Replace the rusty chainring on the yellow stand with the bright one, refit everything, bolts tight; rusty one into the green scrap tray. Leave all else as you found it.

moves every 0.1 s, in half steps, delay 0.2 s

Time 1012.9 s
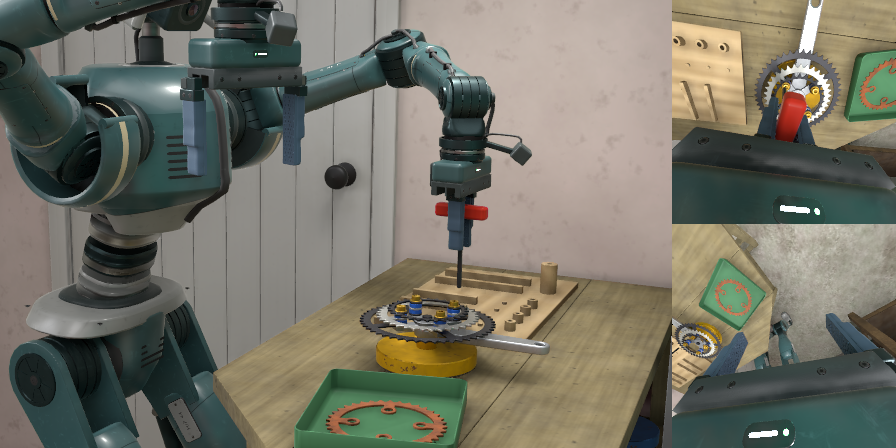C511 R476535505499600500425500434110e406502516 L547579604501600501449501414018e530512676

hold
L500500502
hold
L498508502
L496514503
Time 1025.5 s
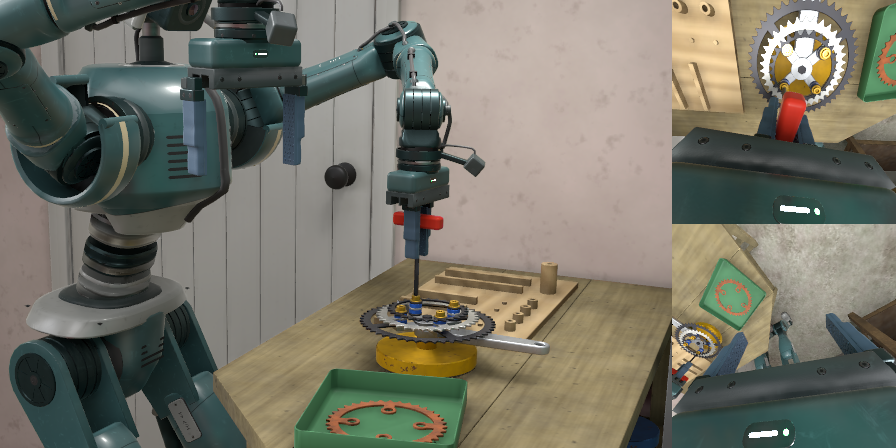C511 R476535505499600500425500434110e406502516 L532584611500600500444500417018e530509683

L500504500
hold
hold
L500502500500514500500
L500502500500532500500
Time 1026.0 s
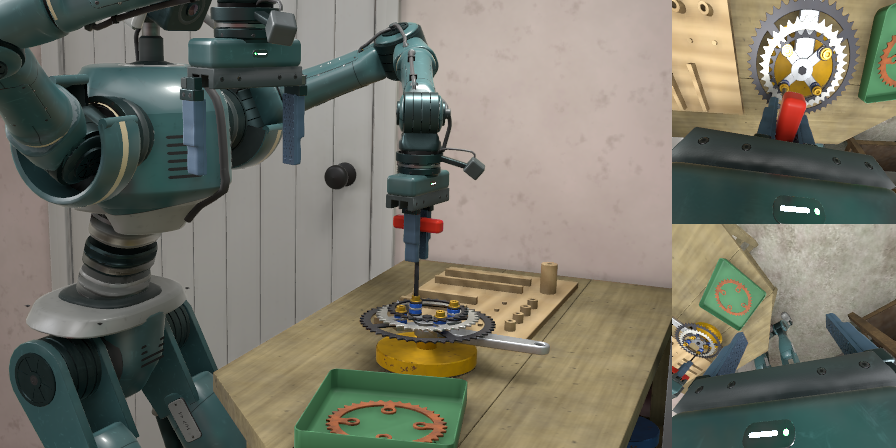C511 R476535505499600500425500434110e406502516 L532585611500600500444500417018e530509683

L500502500500558500500e502506500
L500502500500582500500
L500502500500594500500
L502502498500598500500e508520503
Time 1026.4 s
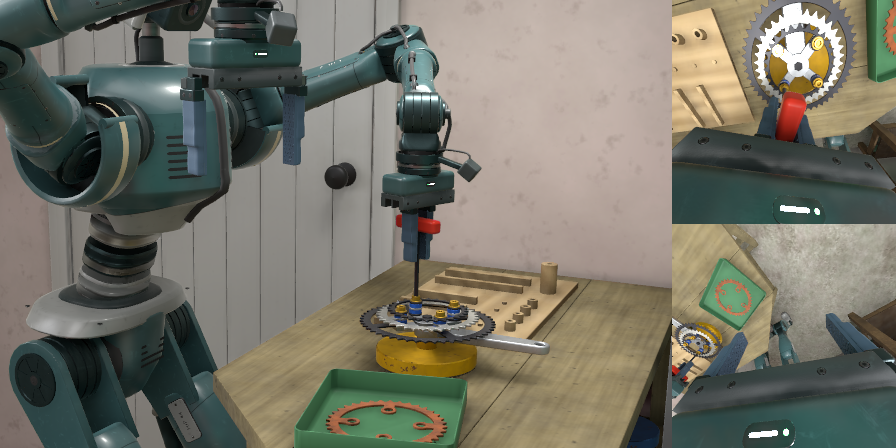C511 R476535505499600500425500434110e406502516 L532585611501600500415500447018e530511684

L502502498500600500500
L502502498500600500500e506516503
L500504498500600500500
L500504498500598500500e504512503
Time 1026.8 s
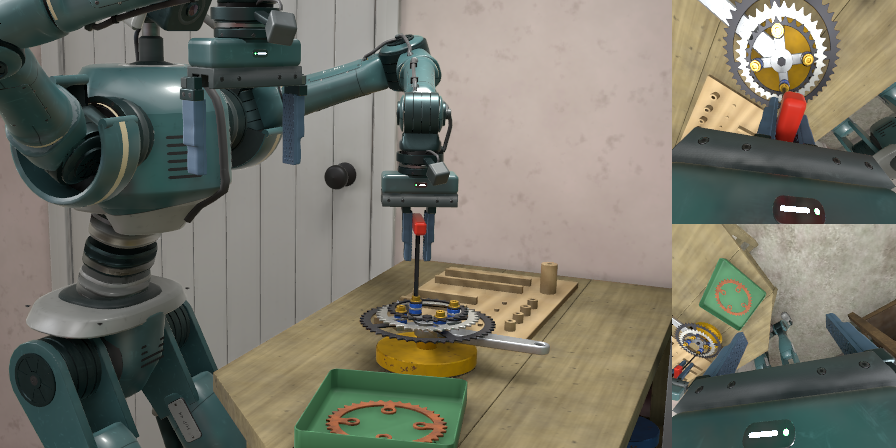C511 R476535505499600500425500434110e406502516 L533585611501600500402500519018e532515684

L502504500500588502500
L502504500500576502500
L500504500500564500500
L500504500500554500500e502506502
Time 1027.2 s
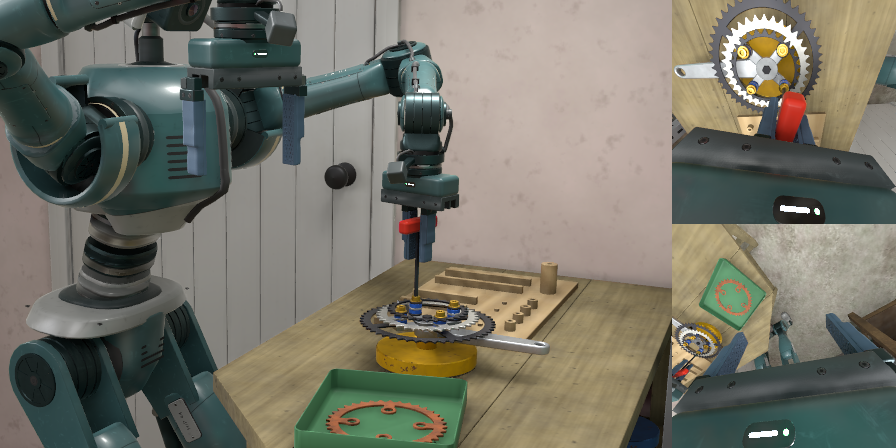C511 R476535505499600500425500434110e406502516 L533585611500600500429500571018e533517685

L500504500500548500500
L500504498500548500500
L500506498500550500500
L500506498500548500500e500502498
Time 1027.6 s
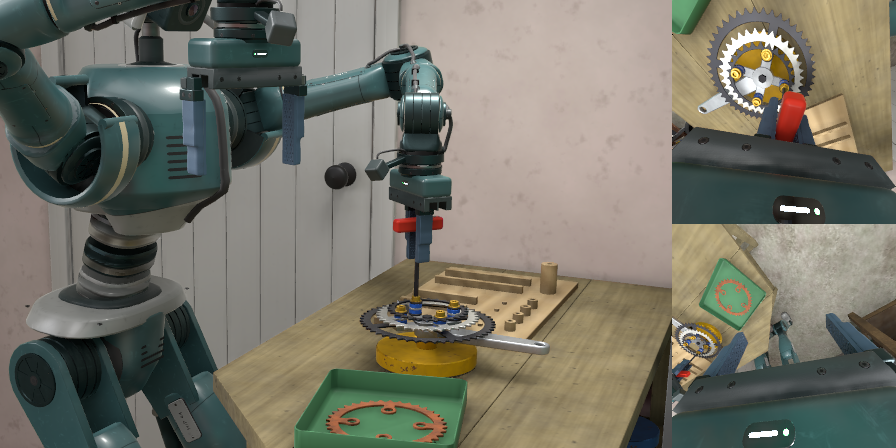C511 R476535505499600500425500434110e406502516 L533585611501600500467500595018e533519685

L500506498500542500500
L500506498500536500500
L500506500500522500500
hold
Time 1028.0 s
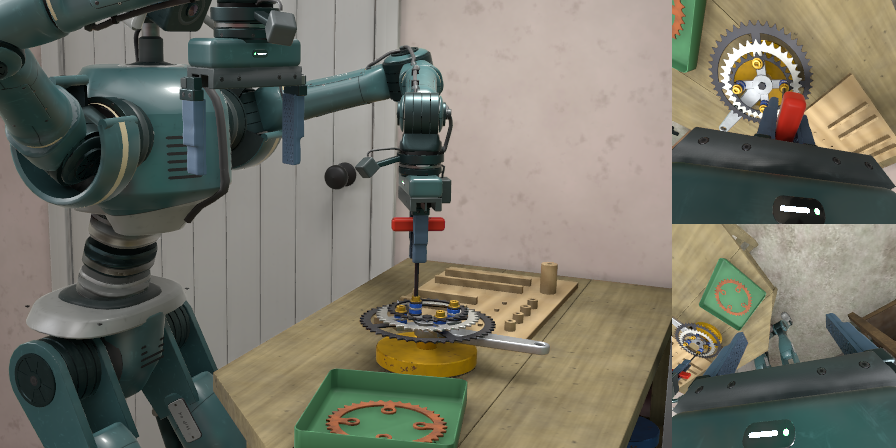C511 R476535505499600500425500434110e406503516 L533585611501600500497500600018e533520685

hold
L500504498500492500500
L500500498500480500500
L500492498500478500500
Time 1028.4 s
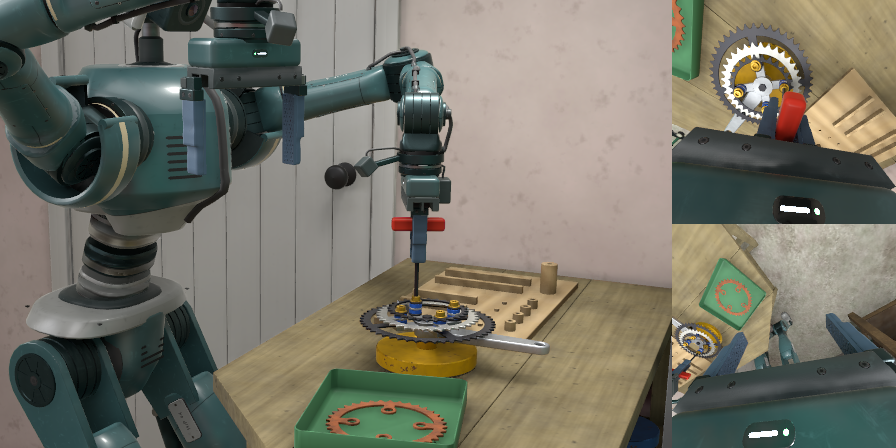C511 R476535505499600500425500434110e406502516 L533585611501600500496500600018e533520685

L500484498500480500500
L503474496500482500500
L503472494500476500500
L504482486498452500500e494480487
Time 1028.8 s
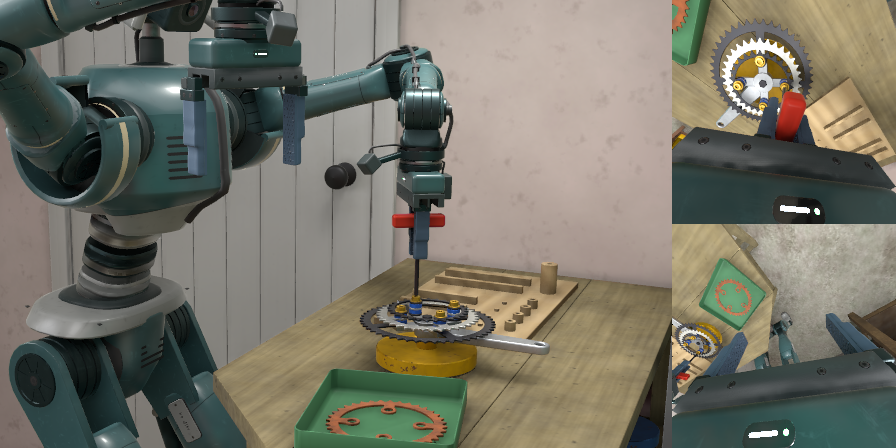C511 R476535505499600500425500434110e406502516 L533582611501600500481500598018e533519685

L507494477500426500500e495486479
L510498471500412500500e494488469
L510500471500404500500e494490471
L510498471498402500500e492488471
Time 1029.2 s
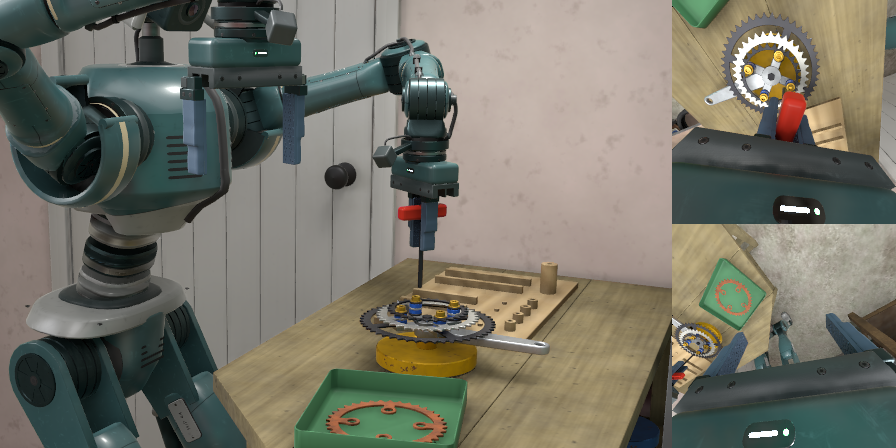C511 R476535505499600500425500434110e406502516 L534580606500600500436500577018e532515680

L510500471500402500500e490488468
L510498469500400500500e490490466
L510498469500400500500e490490468
L510498471498402500500e490490468
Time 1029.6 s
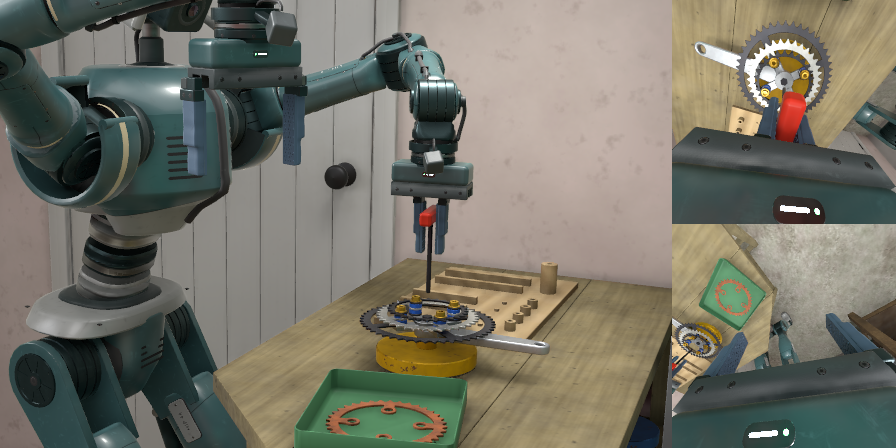C511 R476535505499600500425500434110e406503516 L536580600500600500402500522018e530514675

L510500471498402500500e488490468
L510500471500406500500
L509498475500416500500
L506498483500438500500
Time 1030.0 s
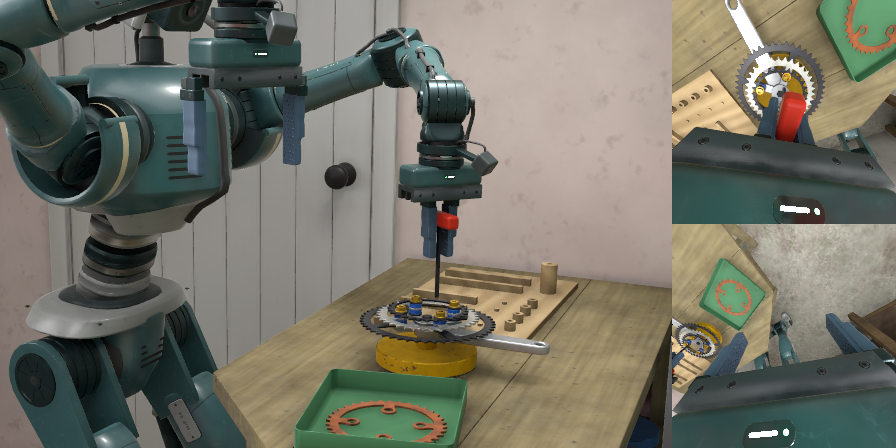C511 R476535505499600500425500434110e406502516 L539579594500600500414500450018e528511668

L503500490500460500500
L503500494500480500500
L500500498
hold
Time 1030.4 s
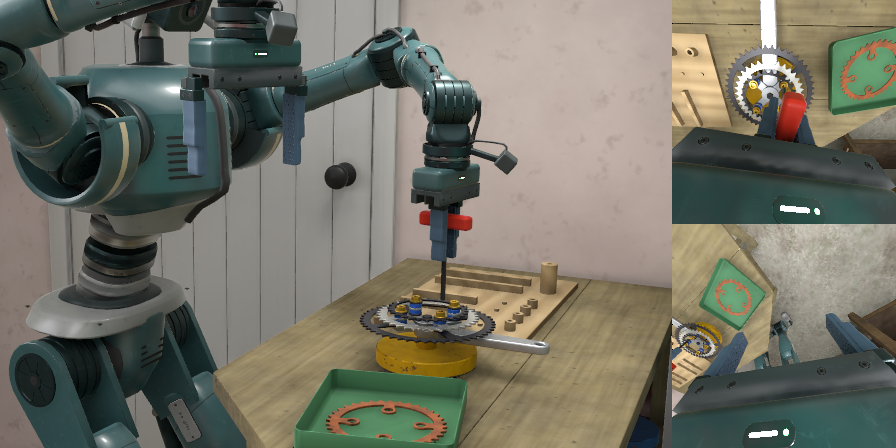C511 R476535505499600500425500434110e406502516 L540579590500600500442500418018e526511663

hold
L498506502
L497514504500498500500e500498500
L497518504
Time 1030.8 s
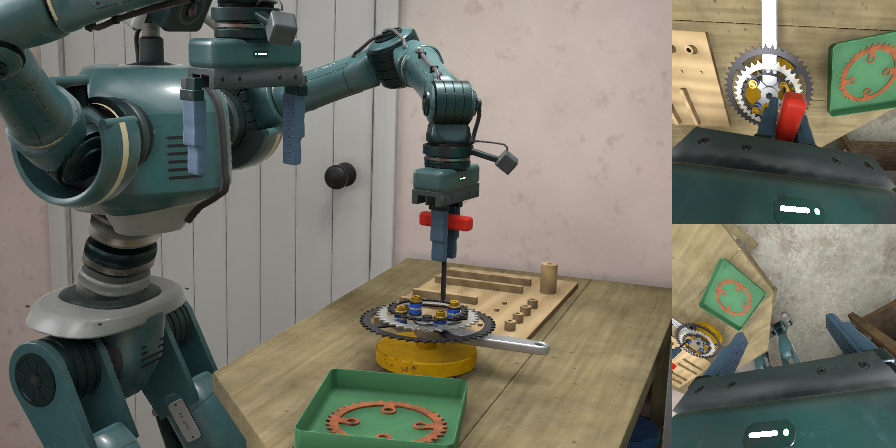C511 R476535505499600500425500434110e406502516 L540580590500600500442500419018e526512663

L498514502
L498512502
L500510502
L500510500
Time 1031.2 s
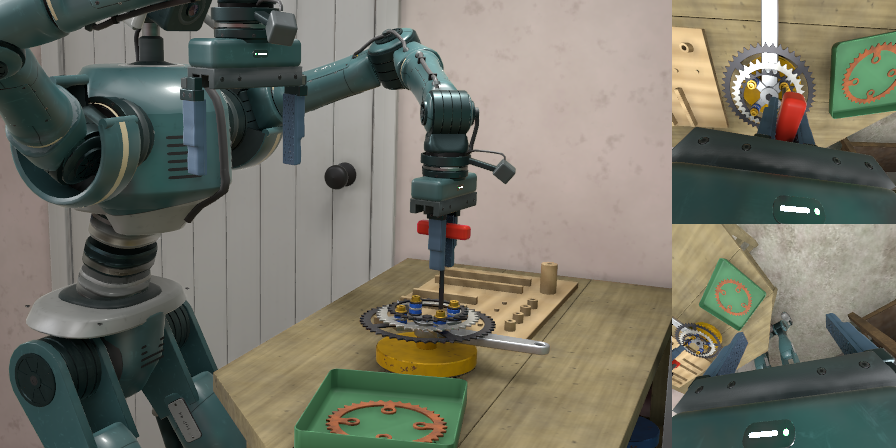C511 R476535505499600500425500434110e406502516 L539583591500600500443500418018e527512663

L500508500
L500504500
hold
hold
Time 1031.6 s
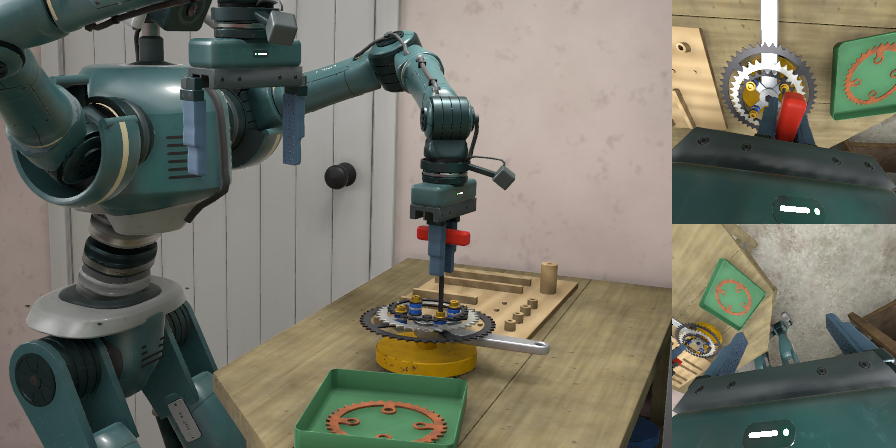C511 R476535505499600500425500434110e406502516 L539585591500600500443500418018e527513663

L500502500500514498500
L500502500500532498500
L500502500500558500500
L502502500500580502500e506512503
L502502500500592500500
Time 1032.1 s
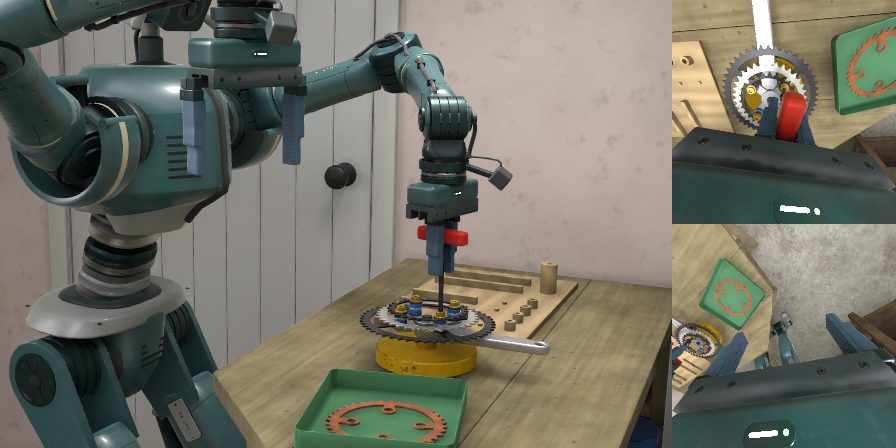C511 R476535505499600500425500434110e406502516 L539585591501600500425501434018e528514663

L500504500500598500500
L502504498500600500500e504512501
L502504498500598500500
L500504498500598500500
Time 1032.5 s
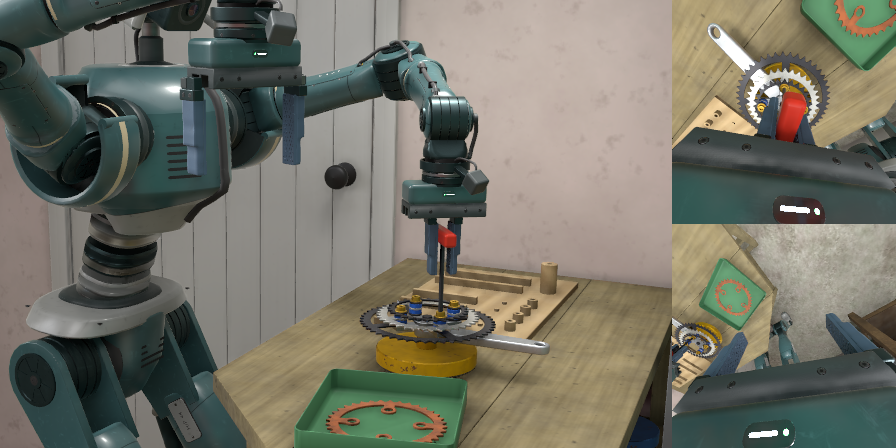C511 R476535505499600500425500434110e406502516 L540585591501600500400501492018e529517664

L502504498500598500500e506516503
L502504500500588500500
L500504500500574500500
L500504500500562500500e502506500
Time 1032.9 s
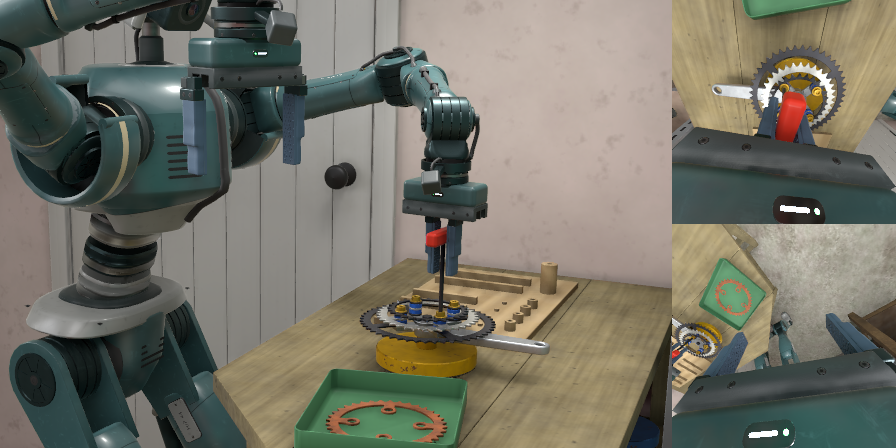C511 R476535505500600500425500434110e405502516 L540585591501600500425500566018e530520664

L500504500500554500500
L500506498500548500500
L500506498500548500500
L500506498500548500500
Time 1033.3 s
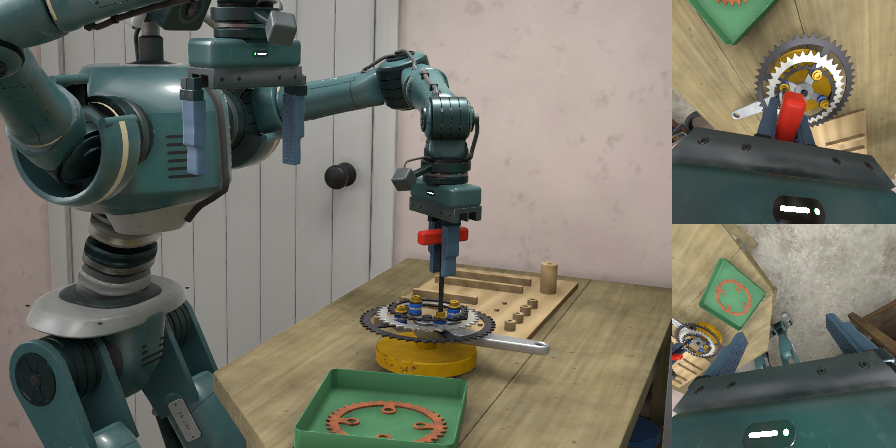C511 R476535505499600500425500434110e406502516 L540585591501600500459500591018e530521665

L500506498500548500500e500504500
L500506498500544500500
L500506498500536500500
L500506498500522500500
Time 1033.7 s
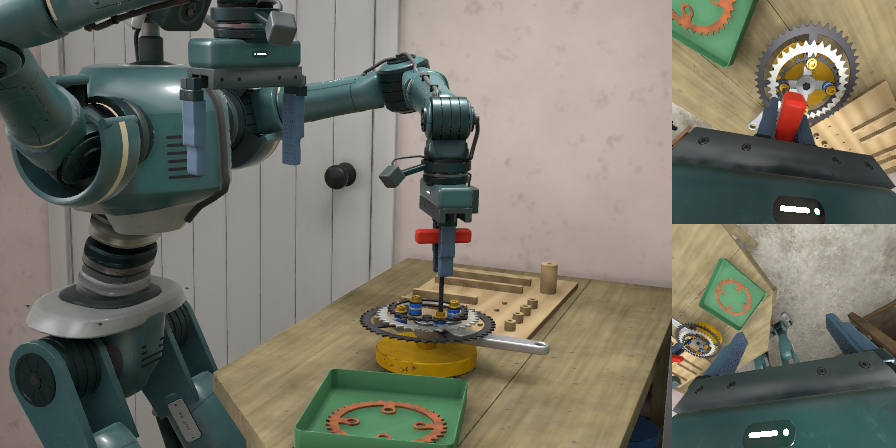C511 R476535505499600500425500434110e406502516 L540585591501600500488500599018e530522665

hold
hold
L500504500500490500500
L500500500500478500500
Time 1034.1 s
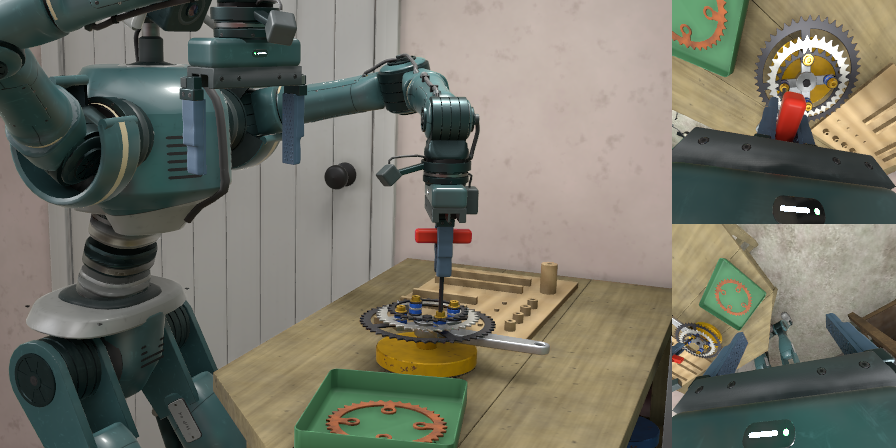C511 R476535505500600500425500434110e406502516 L540585591501600500500500600018e530523665

L500492498500476500500
L502482500500482500500
L505474507500490500500
L510474515500492500500e500480516
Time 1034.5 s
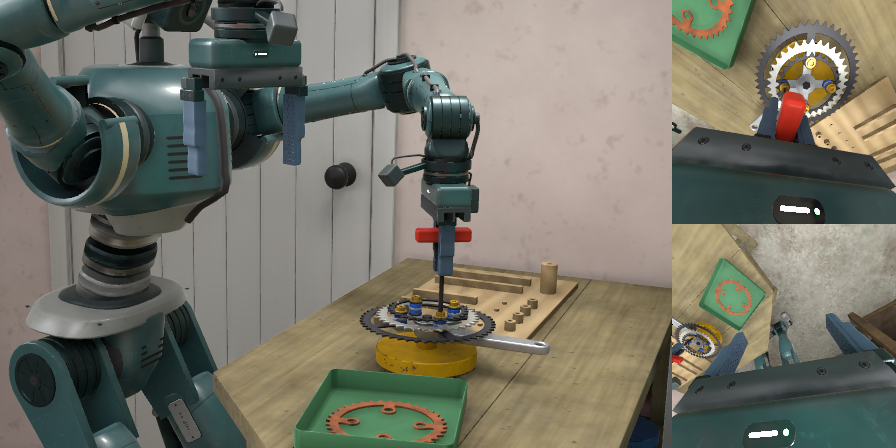C511 R476535505499600500425500434110e406502516 L540583591501600500485500599018e530522665

L522482535500490500500e506484533
L533494553500486500500e510490550
L543498570500480500500
L550498581500476500500
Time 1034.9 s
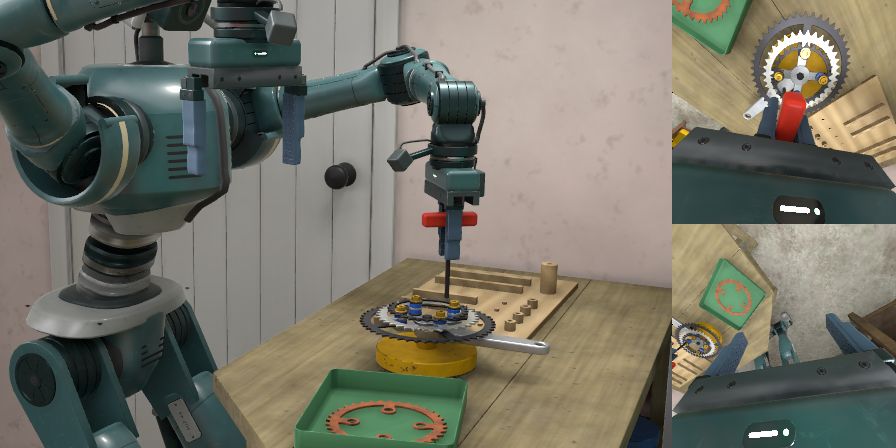C511 R476535505499600500425500434110e406502516 L545580598501600500477500597018e531519672

L553498586500476500500
L553498586500476500500e505502569
L553498586502476500500e499498568
L553498586502476500500e495500566
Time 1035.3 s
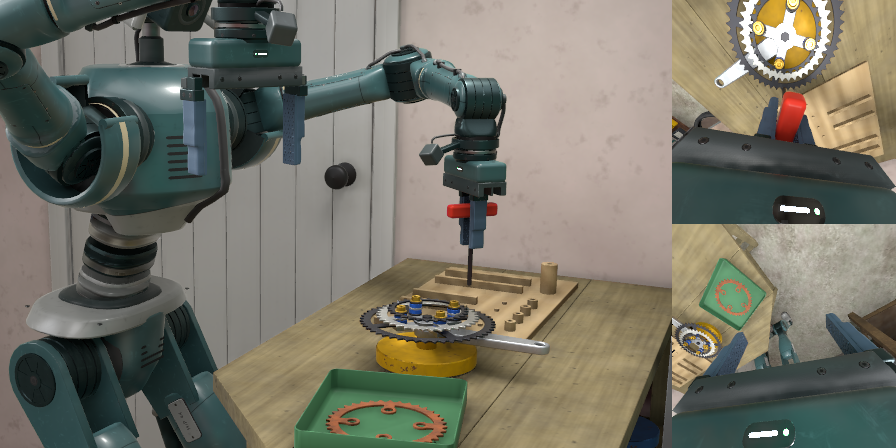C511 R476535505499600500425500434110e406502516 L556580617501600500460501592018e533519688

L553498586500476500500e494504564
L553498588500476500500e492506561
L553498588500476500500e491504555
L553498586500476500500
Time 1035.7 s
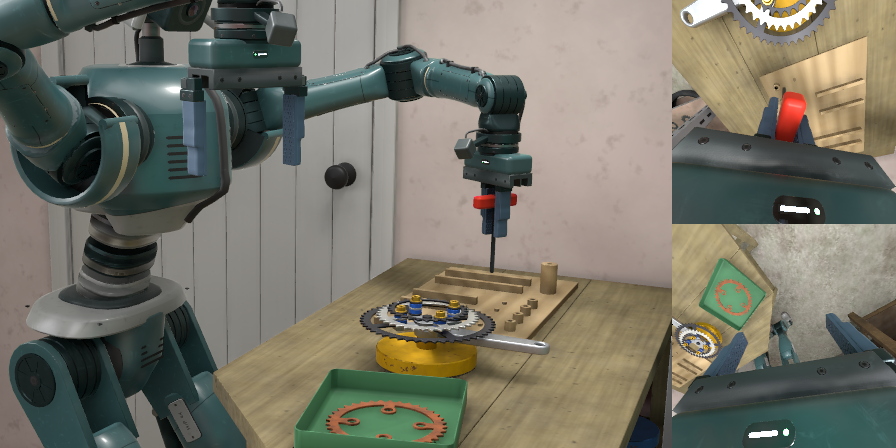C511 R476535505499600500425500434110e406502516 L567579636500600500444500583018e532520702

L553496584500476500500
L553498584502476500500
L553498586502476500500
L553498586500476498500e490504529
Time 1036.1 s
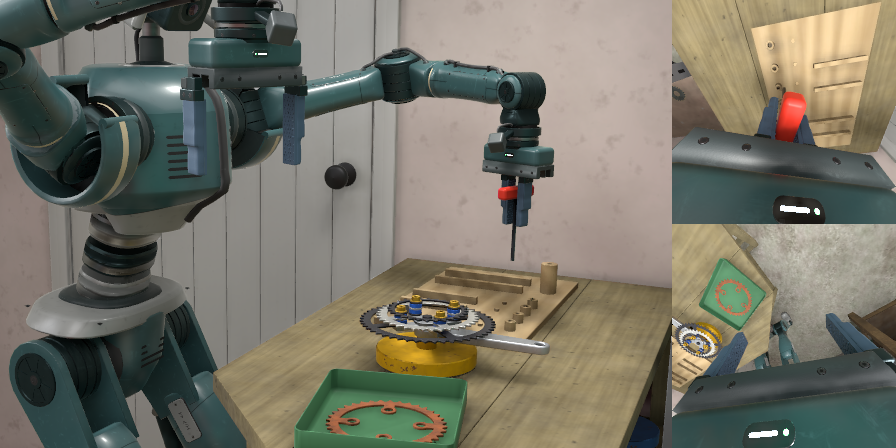C511 R476535505499600500425500434110e406502516 L577579653500600500431500572018e530522710

L553498586500476498500e491502523
L553498586500478500500e496502512
L553500586500478500500
L552504582502476498500
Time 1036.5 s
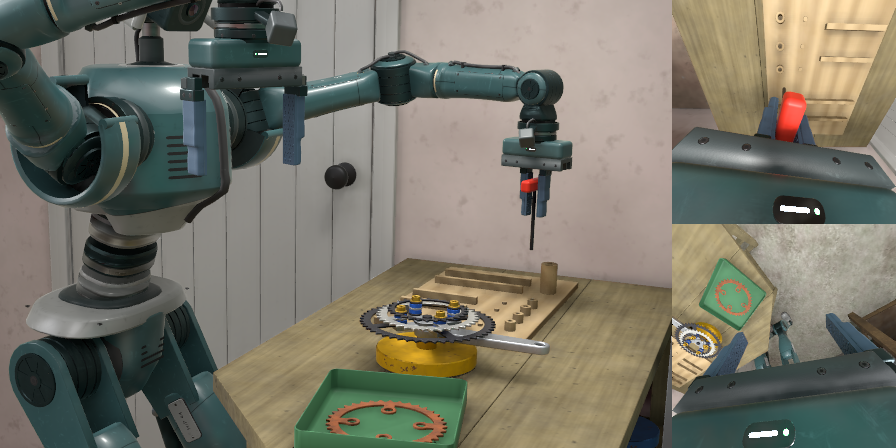C511 R476535505499600500425500434110e406502516 L590579675500600500418500557018e529523717

L541520568502480498500
L532532551500486500500
L518530529500492500500
L507522509
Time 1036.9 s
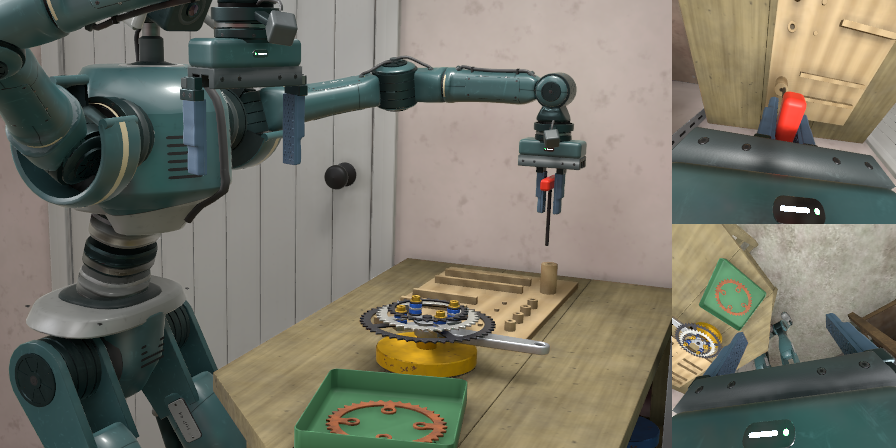C511 R476535505499600500425500434110e406502516 L600583690500600500410500544018e529527716

L502512500
hold
hold
hold
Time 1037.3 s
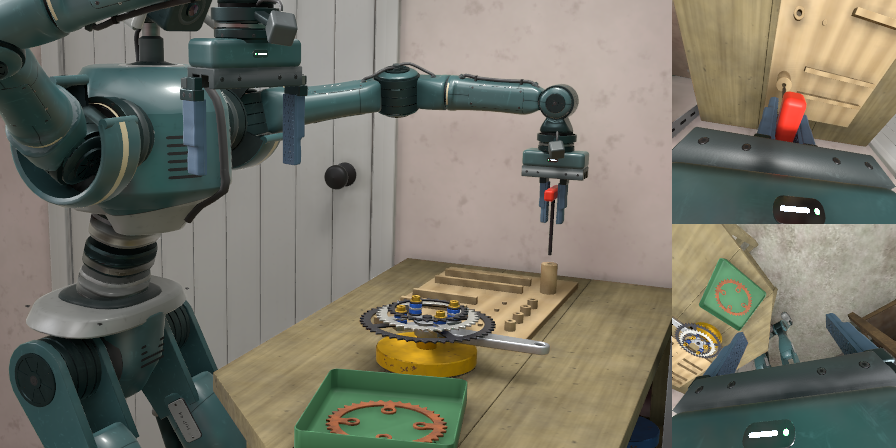C511 R476535505499600500425500434110e406502516 L601586692500600501410500543018e530529716

L500508498
L500518498502500498500
L500520500
L500516500
L500514500
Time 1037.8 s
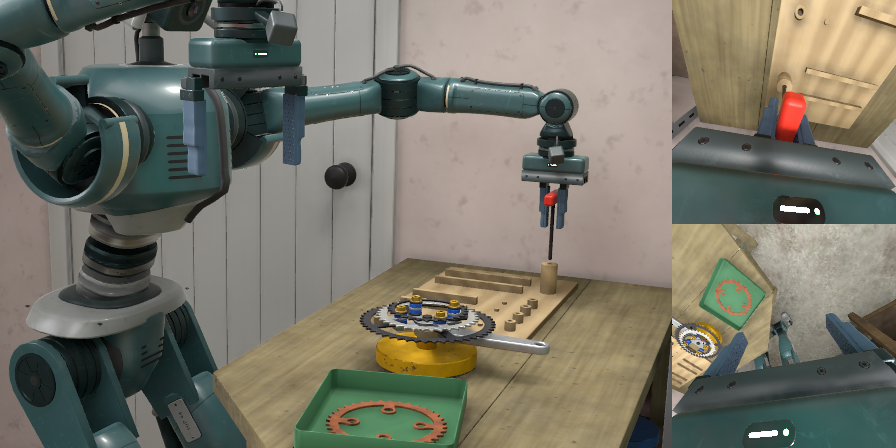C511 R476535505499600500425500434110e406502516 L601589691501600502410500543018e530530716

L500518498
L500530500
L500542500e500508498
L500544500e500512498
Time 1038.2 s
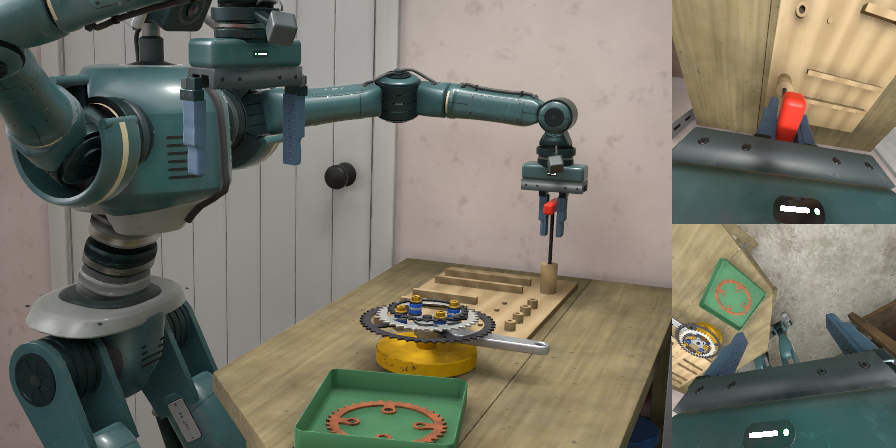C511 R476535505499600500425500434110e406502516 L601593691501600502410500543018e530531716

L500538500e504518497
L500528500e500510498
L500518500
hold
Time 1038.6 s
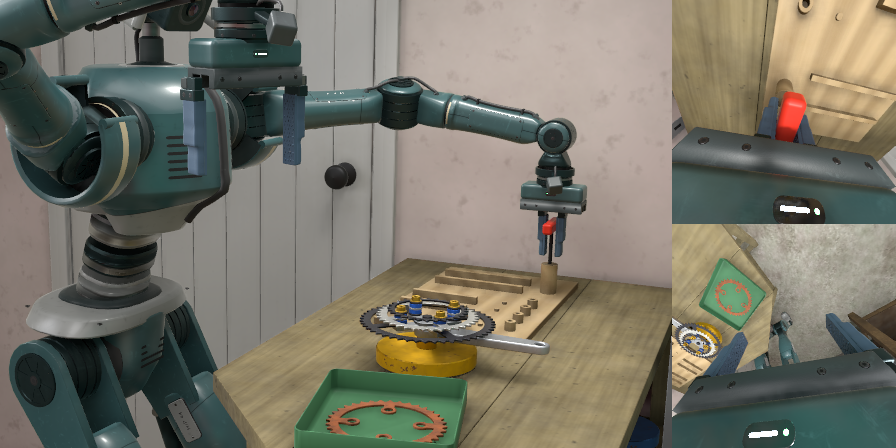C511 R476535505499600500425500434110e406502516 L601603691501600502410500543018e531535715

L498502500
hold
hold
L500500500500500500518
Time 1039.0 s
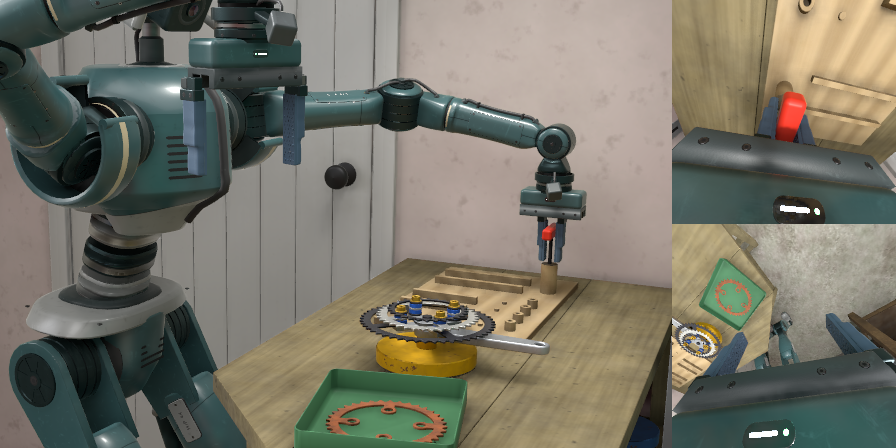C511 R476535505499600500425500434110e406502516 L601604691501600502410500543018e531535715

hold
hold
hold
hold
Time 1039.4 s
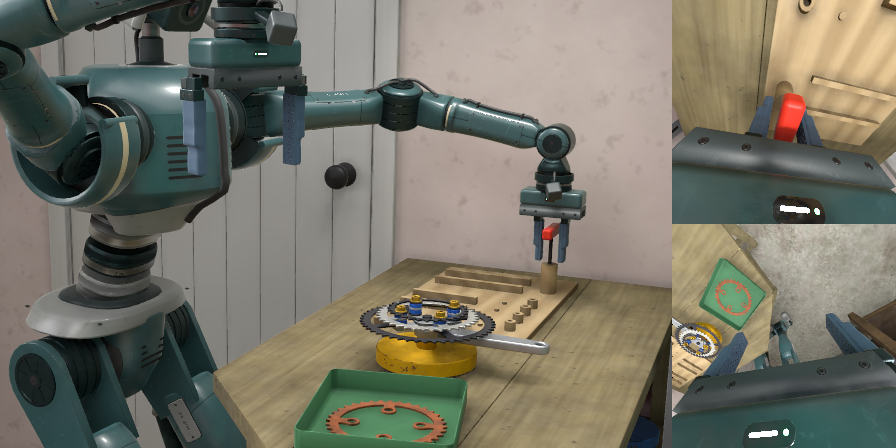C511 R476535505499600500425500434110e406502516 L601604691501600502410500543035e531535715

hold
L500490500
L500478500
L500458502
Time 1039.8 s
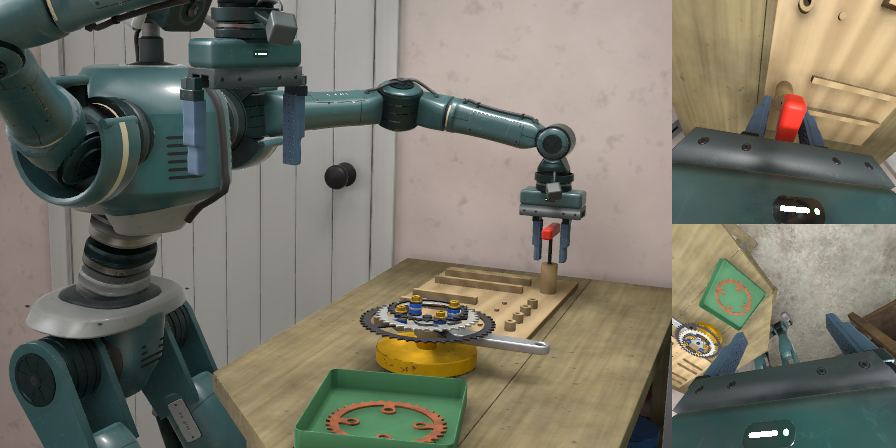C511 R476535505499600500425500434110e406502516 L601603691501600502410500543036e531535715

L500442502
L500430502
L494428503
L479438509
